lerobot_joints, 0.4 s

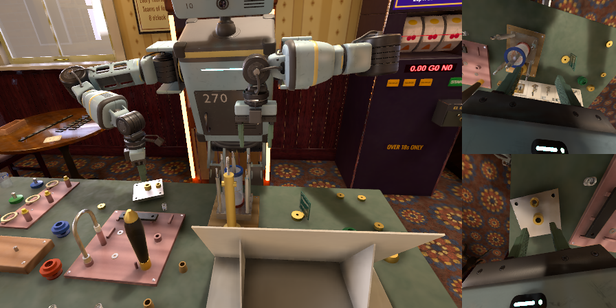R joints 103 74 -113 137 -114 72 -48, 298 -313 848, 0 -1 -100, 91 42 -1, 42. L joints 123 35 -95 122 99 -86 86, 381 114 1027, 0 0 -100, 0 100 0, 70. Torso joints 455. Base. Camera 1042 137 1346, -87 -13 -47, -12 99 -5
{"right_j1.pos": 103.3, "right_j2.pos": 74.4, "right_j3.pos": -113.1, "right_j4.pos": 136.8, "right_j5.pos": -114.2, "right_j6.pos": 72.0, "right_j7.pos": -48.1, "right_grip.pos": 39, "left_j1.pos": 122.8, "left_j2.pos": 35.1, "left_j3.pos": -95.3, "left_j4.pos": 122.0, "left_j5.pos": 99.3, "left_j6.pos": -86.0, "left_j7.pos": 86.2, "left_grip.pos": 63, "t1.pos": 455.0, "forward.pos": 0.0, "left.pos": 0.0, "turn_left.pos": 0.0}

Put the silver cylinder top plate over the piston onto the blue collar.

{"right_j1.pos": 102.9, "right_j2.pos": 74.2, "right_j3.pos": -113.1, "right_j4.pos": 137.1, "right_j5.pos": -115.0, "right_j6.pos": 71.6, "right_j7.pos": -46.9, "right_grip.pos": 39, "left_j1.pos": 122.0, "left_j2.pos": 54.6, "left_j3.pos": -98.6, "left_j4.pos": 130.4, "left_j5.pos": 95.4, "left_j6.pos": -86.2, "left_j7.pos": 75.2, "left_grip.pos": 63, "t1.pos": 454.6, "forward.pos": 0.0, "left.pos": 0.0, "turn_left.pos": 0.0}
